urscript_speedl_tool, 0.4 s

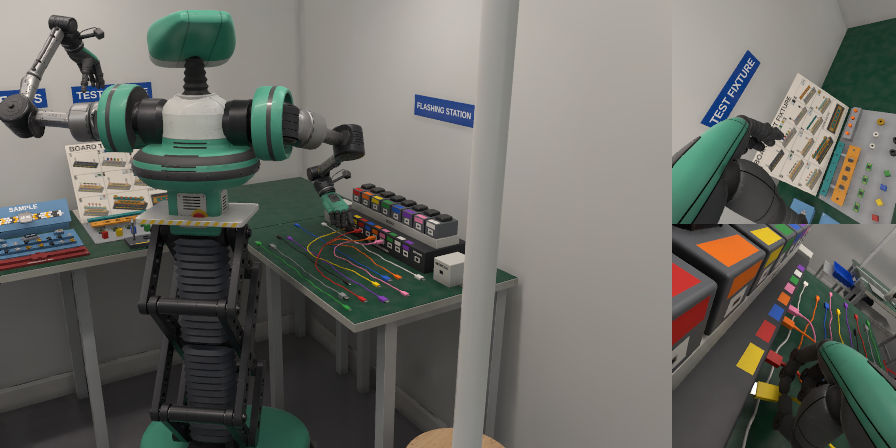R 26 734 2081, 12 99 -3, 49 -9 -87, 0, tips 16 40 106, 22 53 108, 7 44 67, -10 42 59, -22 41 54. L -784 253 2117, 0 100 0, -12 0 -99, 96, tips 15 12 123, 21 -106 124, 4 -106 125, -13 -107 122, -28 -104 102. Base. Camera 763, 0 32 95, 100 0 0

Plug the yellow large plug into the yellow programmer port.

speedl(in_tool([0.002, -0.001, -0.001, 0.00, 0.00, 0.00]), a=5) # right
rq_move(254) # right
set_thumb([-0.003, -0.007, 0.005]) # right
set_index([-0.002, 0.007, 0.006]) # right
set_middle([0.000, 0.003, -0.004]) # right
set_ring([0.000, 0.001, -0.003]) # right
set_little([-0.001, 0.002, -0.004]) # right
speedl(in_tool([0.000, 0.000, 0.000, 0.00, 0.00, 0.00]), a=5) # left
rq_move(0) # left
set_thumb([0.000, 0.000, 0.000]) # left
set_index([0.000, 0.000, 0.000]) # left
set_middle([0.000, 0.000, 0.000]) # left
set_ring([0.000, 0.000, 0.000]) # left
set_little([0.000, 0.000, 0.000]) # left
set_base([0.000, 0.000, 0.000])
